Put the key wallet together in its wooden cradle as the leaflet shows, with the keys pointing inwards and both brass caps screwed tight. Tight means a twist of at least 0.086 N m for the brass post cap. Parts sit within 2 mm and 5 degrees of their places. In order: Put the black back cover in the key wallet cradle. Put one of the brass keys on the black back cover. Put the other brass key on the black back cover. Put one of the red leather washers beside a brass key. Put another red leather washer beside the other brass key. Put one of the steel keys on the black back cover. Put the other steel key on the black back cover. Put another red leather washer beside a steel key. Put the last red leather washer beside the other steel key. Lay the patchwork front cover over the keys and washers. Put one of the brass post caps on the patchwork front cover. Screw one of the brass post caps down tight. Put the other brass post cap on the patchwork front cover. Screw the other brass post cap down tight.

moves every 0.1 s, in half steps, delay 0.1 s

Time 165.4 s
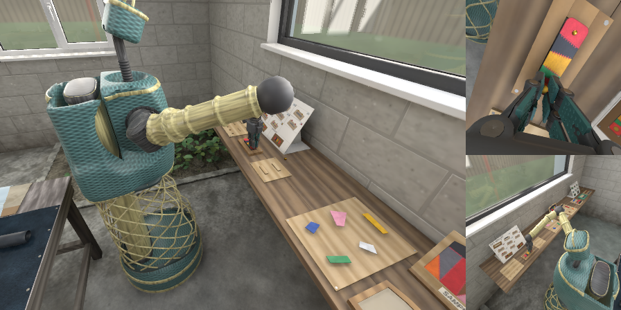C535 R531667521500600500593500536009e533554414

R500504500500604500500
R500504500500604500500
R500504500500604500500
R500504500500606500500
R500504500500606500500
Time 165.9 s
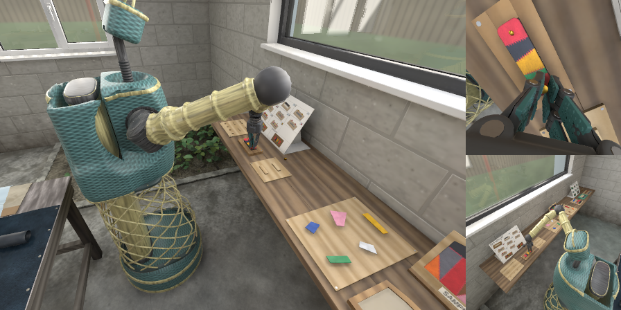C535 R531667521500600500582500442009e530547418

R500504500500604500500
R500504500500604500500
R500504500500604500500
R500504500500606500500
R500504500500610500500
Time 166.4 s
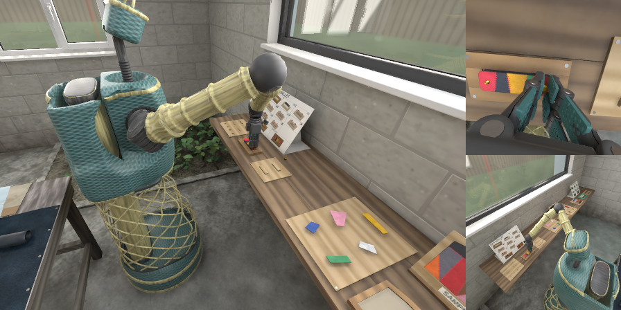C535 R531667521500600500497500400009e526538424

R500504500500610500500
R500504500500610500500
R500504500498610501500
R500504500498602501500e476462543
R500504500499562498500
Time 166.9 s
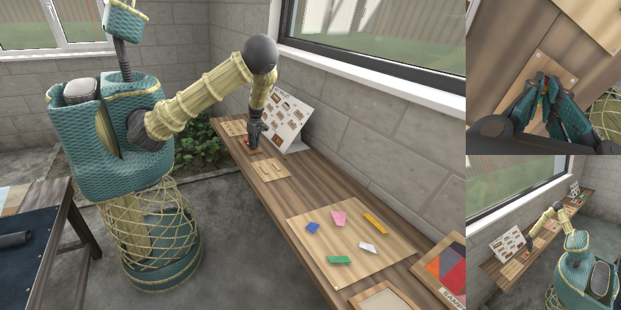C535 R531667521499600500413499451009e520527434

R500504500499522498500
hold
hold
R500502500
R500502500500500500510
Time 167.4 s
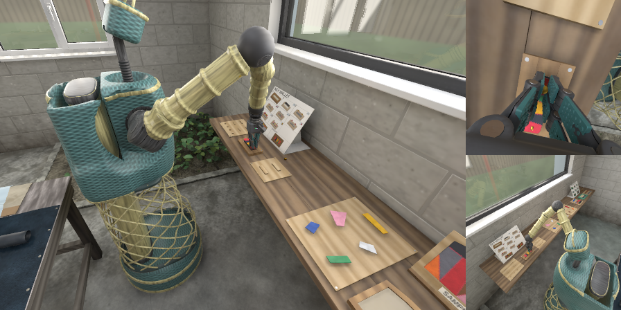C535 R531667521500600500405500468009e519525436

hold
R500500500
R500498500500498500500
R498498501500492500500
R498498501500456500500
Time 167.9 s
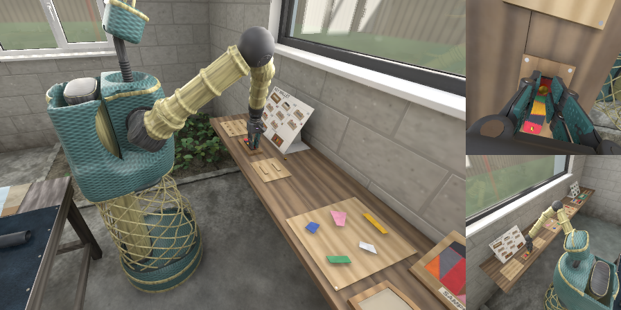C535 R532667521500600500405500467020e519526436

R500498500500418500500
R502500499500400500500
R500502500500396500500
R498500501500396500500
R498500501500398500500
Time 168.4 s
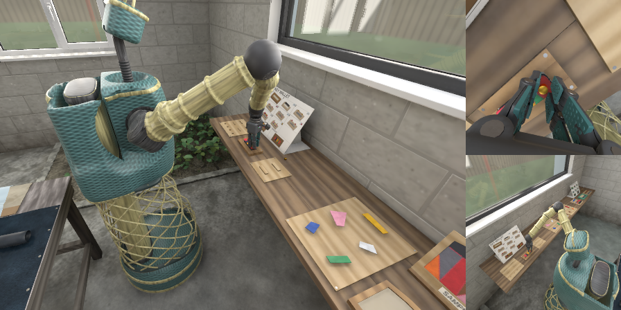C535 R531667521499600500458500409020e525536425

R500500500500398500500
R500500500500396500500
R500500500500396500500
R500500500500398500500
R498500501500398500500
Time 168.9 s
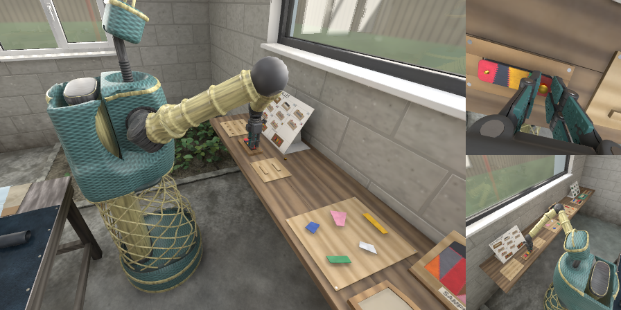C535 R532667521499600500552500415020e530546419

R498500501500396500500
R498500501500396500500
R500500500500398500500
R500500500500398500500
R498500501500396500500
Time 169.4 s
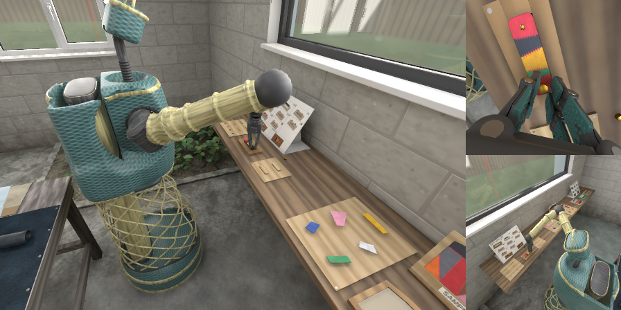C535 R532667521499600500600501496020e533553415

R498500501500396500500
R500500500500398500500
R500500500500398500500
R499500503500396500500e509526491
R499500503500396500500
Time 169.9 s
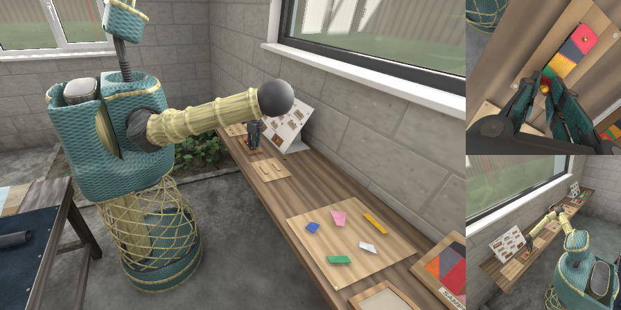C535 R531667521499600500559500581020e535560412

R500500500500398500500
R500500500500398500500
R500500500500396500500
R500500500500396500500
R498500501500398500500
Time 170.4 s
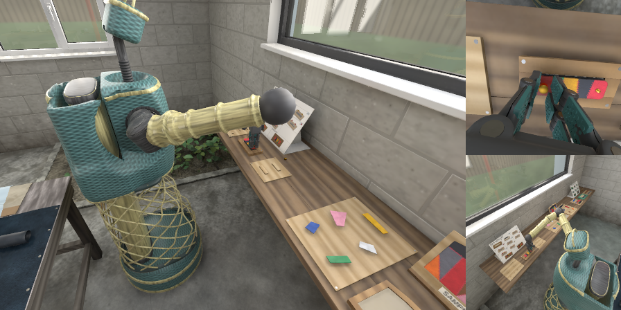C535 R532667521499600500465500594020e536564410

R498500501500398500500
R500500500500404500500
R500500500500440500500e503514494
hold
R498500501502496499500
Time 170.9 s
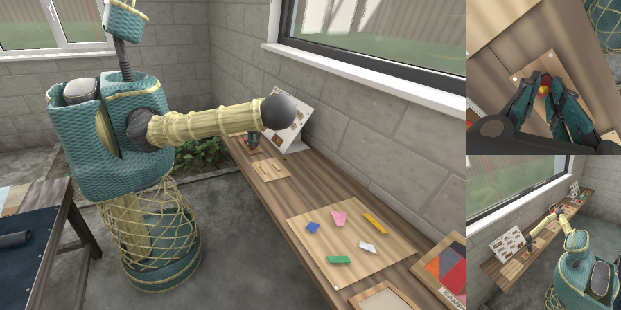C535 R532667521499600500411499545020e537568408

R498498501500500500481
hold
hold
hold
hold
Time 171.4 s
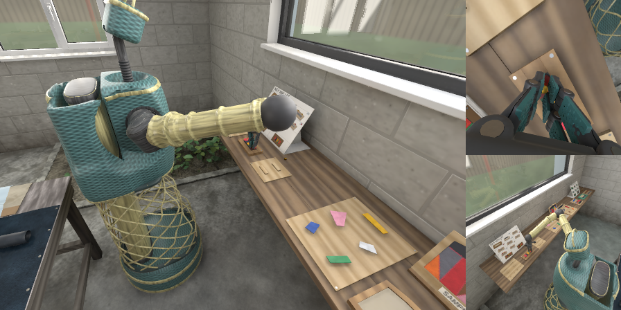C535 R531667521499600500410499545010e537568408

hold
R500502500500542500500
R500502500500586500500
R500504500499602498500
R500504500499602498500
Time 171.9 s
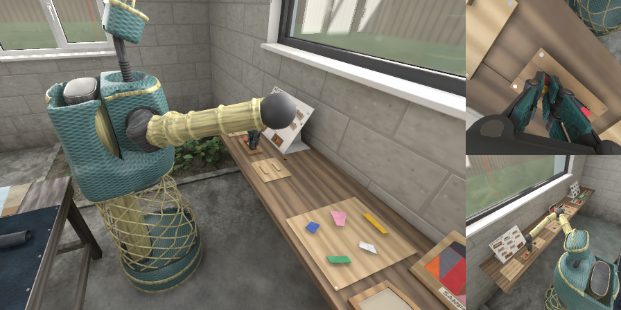C535 R531667521499600500444500583009e536565409

R500504500500602500500e497490504
R500504500500602500500
R500504500500602500500
R500504500500602500500
R500504500500602500500
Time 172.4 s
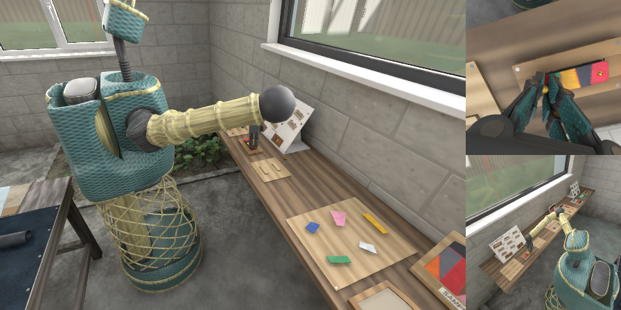C535 R531667521500600500527500596009e535562411

R500504500500602500500
R500504500500604500500e496486509
R500504500500604500500
R500504500500602500500
R500504500500602500500
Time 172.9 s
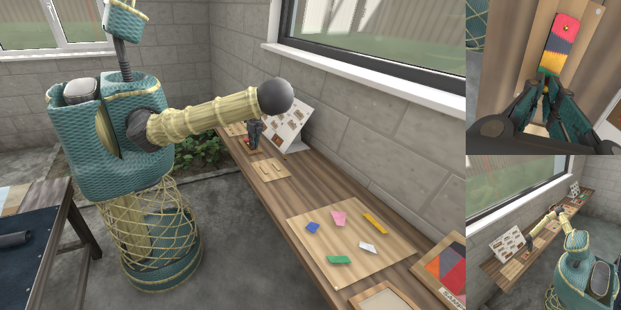C535 R532667521499600500598501522009e533555414

R500504500500602500500
R500504500500602500500
R500502500500602500500
R500504500500604500500
R500504500500604500500e491476517
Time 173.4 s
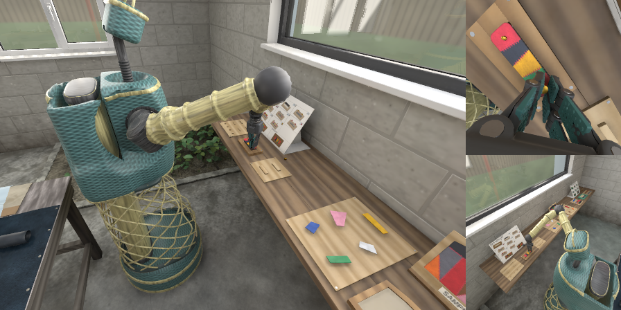C535 R532667521499600500573501431009e531548418

R500502500500602500500
R500502500500602500500
R500502500500602500500
R498502501498602501500
R500502500498602501500
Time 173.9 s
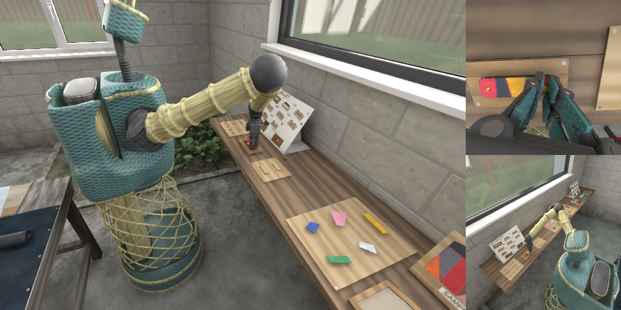C535 R531667521499600500484500401009e527540423

R500502500500602500500
R500502500499602498500
R500502500500602500500e479462537
R500502500500596500500
R500502500500560500500
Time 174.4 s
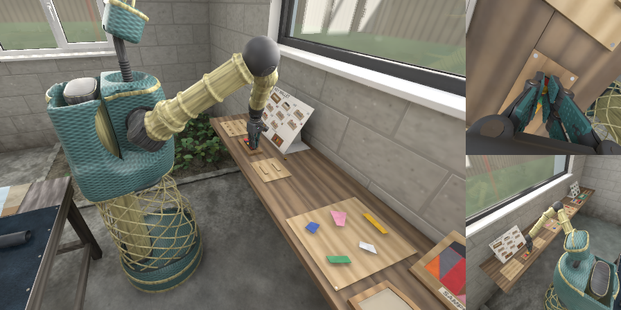C535 R531667521499600501410500456009e521529432

hold
hold
hold
hold
R500500500500500500510
hold
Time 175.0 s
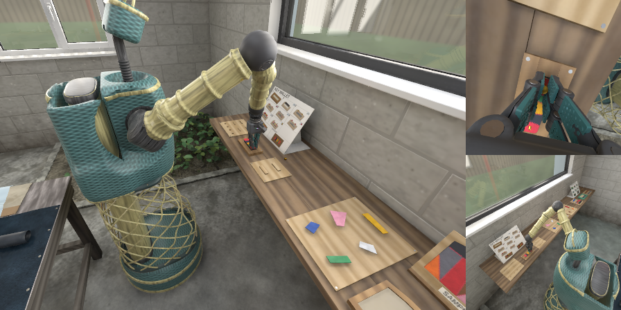C535 R531667521499600501407500464009e521528433

hold
hold
R498498501500492500500
R498498501500456500500
R500498500499418498500
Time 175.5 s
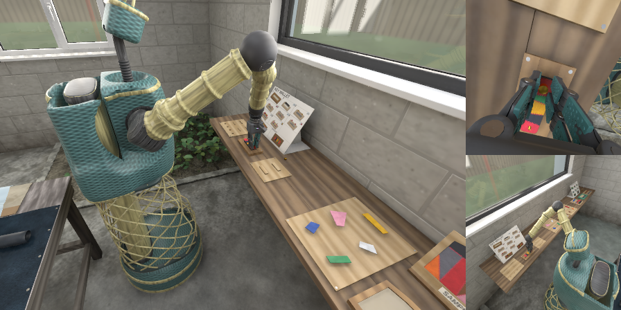C535 R531667521499600500409500458020e522530431

R502500499499400498500
R500500500500398500500
R499500503500398500500
R498500501500398500500
R500500500500398500500
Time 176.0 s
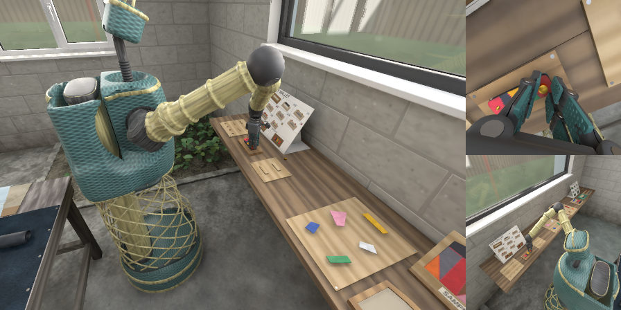C535 R532667521500600500480500402020e527540423

R498500501500398500500e518540474
R500500500500396500500
R500500500500396500500
R500500500500398500500
R498500501500398500500
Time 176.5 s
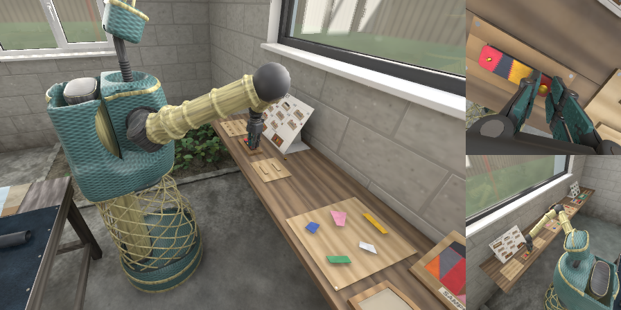C535 R532667521499600500570501429020e531549417

R499500503500398500500
R500500500499398498500
R500500500500398500500
R498500501500398500500
R498500501500396500500
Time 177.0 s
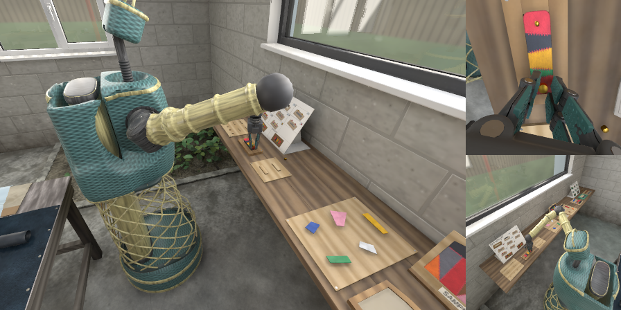C535 R532667521499600500598501518020e534556413

R500500500500396500500e507526487
R500500500500398500500
R498500501500398500500
R498498501500398500500
R498500501500396500500
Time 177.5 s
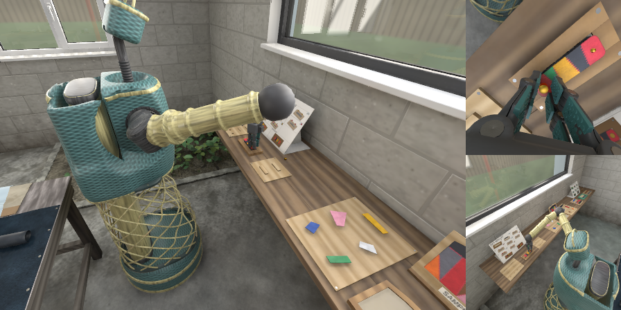C535 R532667521499600500549500587020e535561411

R500500500500396500500
R501500502500398500500
R500500500499398498500e506520490
R498500501499398498500
R498500501500398500500
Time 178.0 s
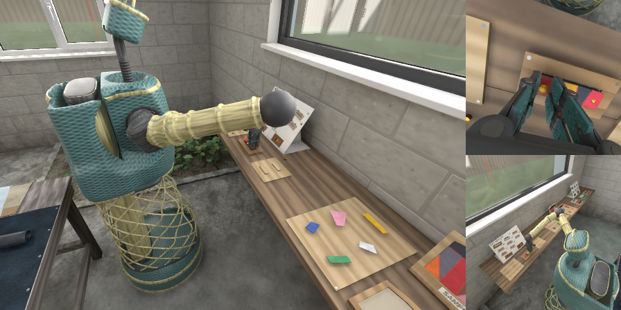C535 R532667521500600500455500589020e536565409

R500500500500404500500
R500500500500440500500
hold
R498500501500498500500
R498500501500500500481
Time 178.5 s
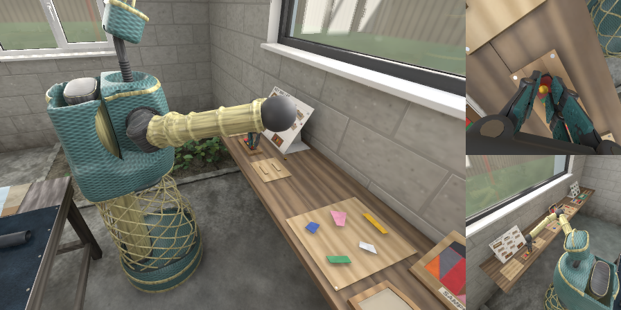C535 R532667521500600500410500543020e537568408

hold
hold
hold
hold
hold
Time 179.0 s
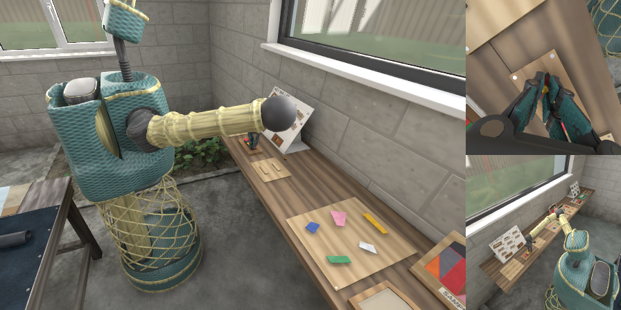C535 R531667521499600500410500543010e537568408

R500500500500544500500
R500500500500586500500
R501502502500600500500e498490505
R500502500500602500500
R500502500500604500500
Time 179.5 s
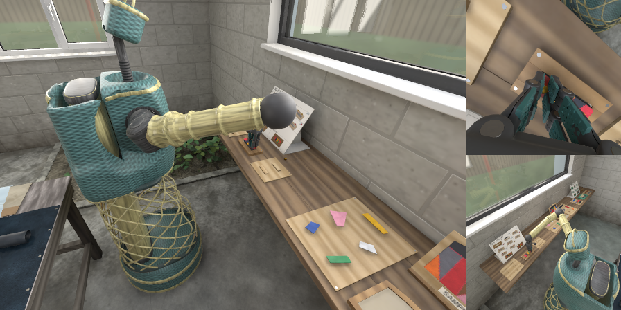C535 R531667521499600500450500587009e536565409

R500504500500602500500
R500502500500602500500
R500502500500602500500e497488506
R500502500500602500500
R500502500500602500500
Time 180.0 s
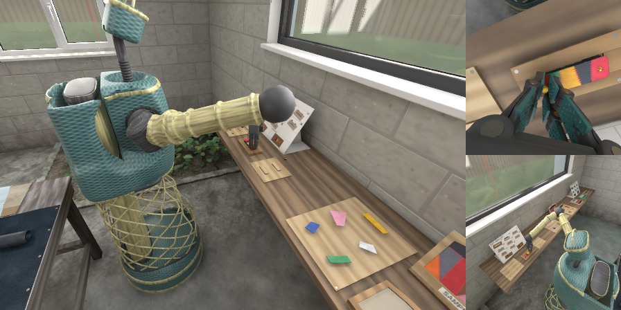C535 R531667521500600500544500590009e535561411

R500502500500602500500
R500502500500604500500
R500502500500604500500
R500502500500602500500
R500502500500602500500e494484510
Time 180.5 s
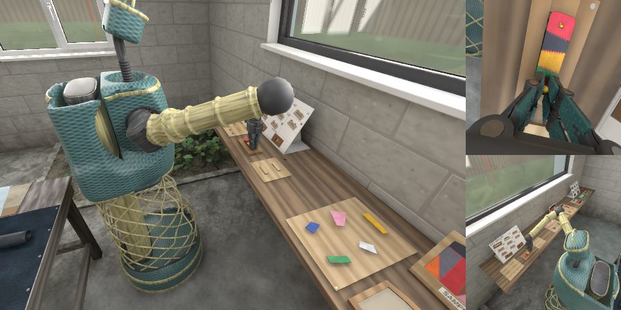C535 R532667521499600500599501514009e533555414

R500502500500602500500
R500502500500602500500
R500502500500602500500
R500502500500602500500
R500502500500604500500
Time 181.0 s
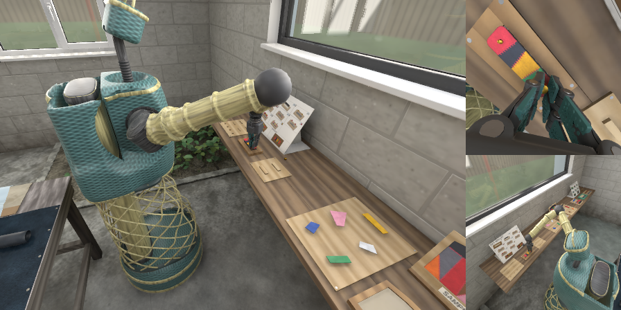C535 R531667521499600500567501426009e531548418

R500502500500604500500
R500502500500602500500
R500502500500602500500e488470523
R500502500498602501500
R500502500498602501500
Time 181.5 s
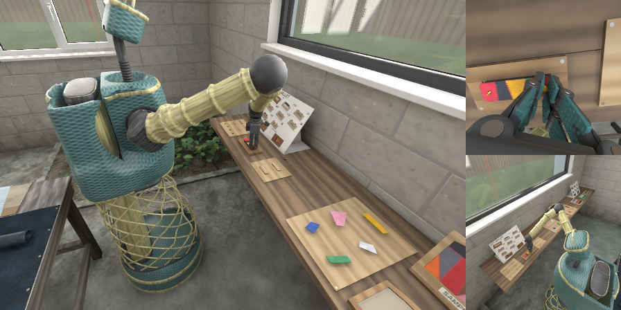C535 R531667521499600501476501403009e527540423

R500502500499602498500
R500502500499602498500
R500502500500596500500
R500502500500560500500e488482520
hold
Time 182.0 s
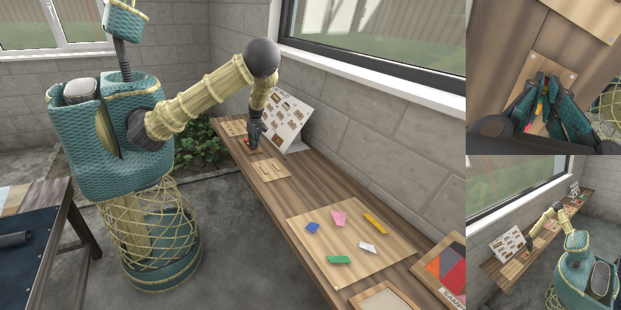C535 R531667521500600501409500459009e522530431

hold
hold
R500500500
R500498500500500500510
hold
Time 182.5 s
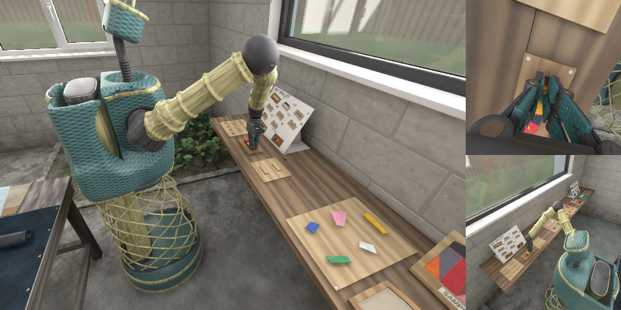C535 R531667521500600501407500463009e522530431

hold
hold
R498498501500492500500
R498498501498456501500
R500500500500418500500
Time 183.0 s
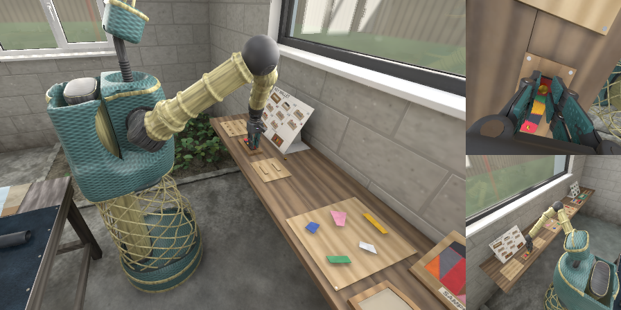C535 R531667521499600500414500450020e523532429

R502500499500400500500
R500500500500398500500
R499500503500398500500
R499500503500396500500
R498500501500398500500
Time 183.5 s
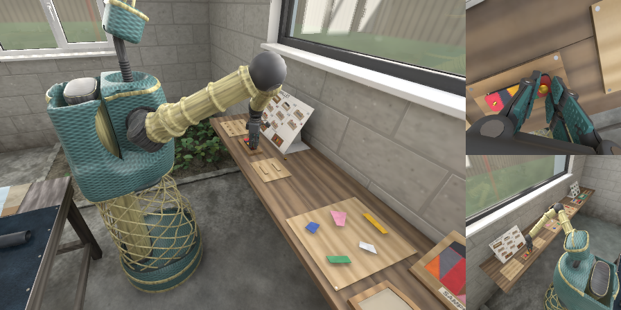C535 R531667521499600500492500400020e528542421

R500500500500398500500
R500500500500398500500
R500500500500398500500
R498500501500396500500
R498500501500396500500
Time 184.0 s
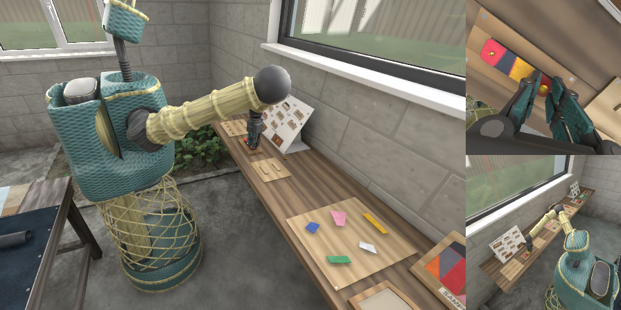C535 R532667521499600500578500438020e532550417

R500500500500398500500
R500500500500398500500
R500500500500398500500
R498500501500398500500e510530485
R498500501500396500500
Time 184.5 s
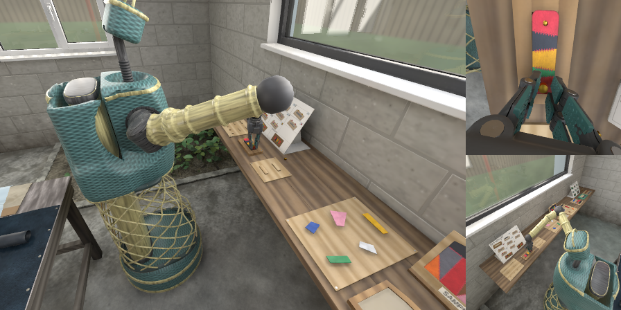C535 R532667521500600500596500530020e534557413

R498500501500396500500
R500500500500398500500
R500498500500398500500
R500500500500398500500
R498502501500398500500
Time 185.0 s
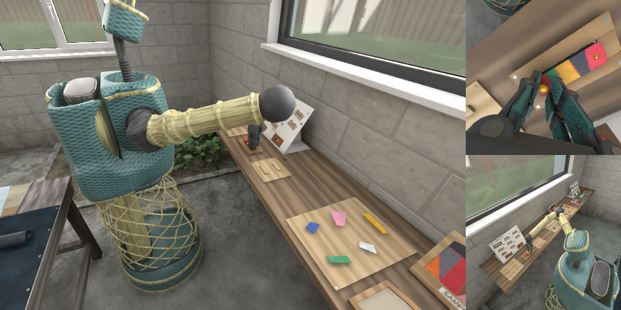C535 R532667520500600500529500596020e535562410

R499500503500396500500
R498498501500396500500
R500500500500398500500e505522488
R500500500500398500500
R500500500499396498500
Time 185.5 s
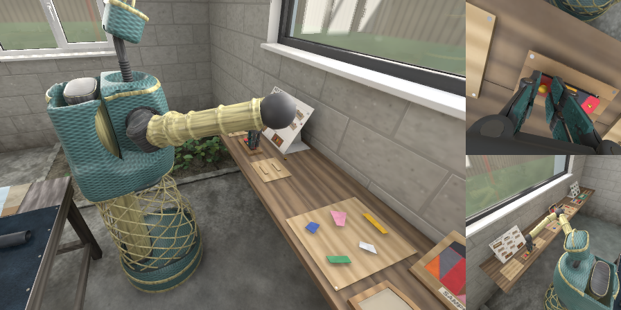C535 R532667521499600500437499577020e537567408

R498500501500404500500
R498500501500442500500
R500500500500480500500
hold
R498498501500500500481
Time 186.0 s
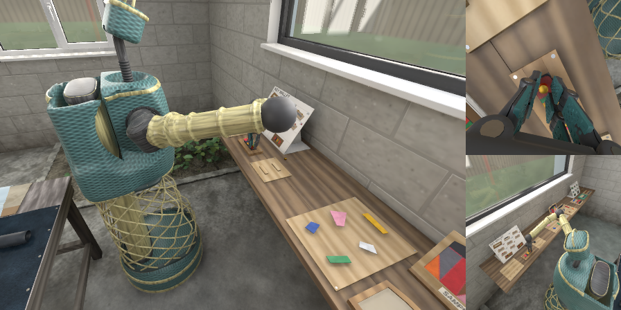C535 R532667521499600500409499541020e537569408

hold
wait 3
R500500500
hold
hold
R500502500500544500500
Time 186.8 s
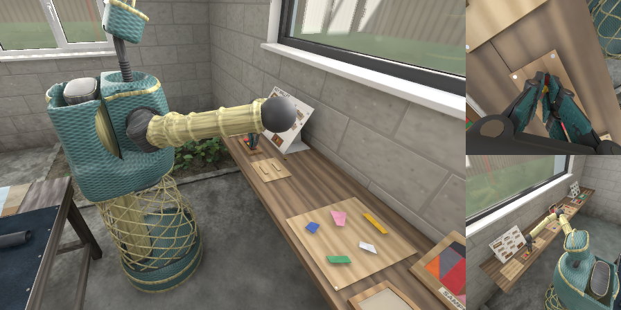C535 R531667521499600500409499541010e537569408

R500502500500586500500
R500504500500600500500e498492505
R498504501500602500500
R500504500500604500500
R500504500500604500500
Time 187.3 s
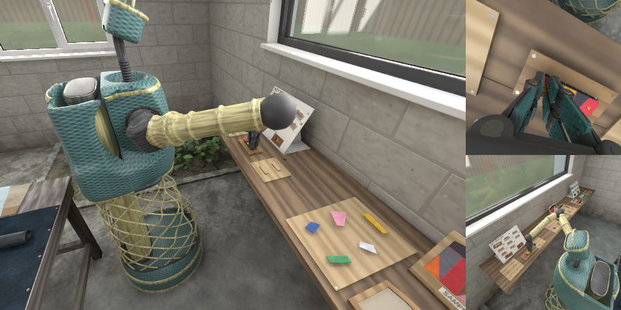C535 R531667521500600500466499594009e536565409

R500504500500602500500
R500504500500602500500e498490508
R500504500500604500500
R500504500500604500500
R500504500500602500500
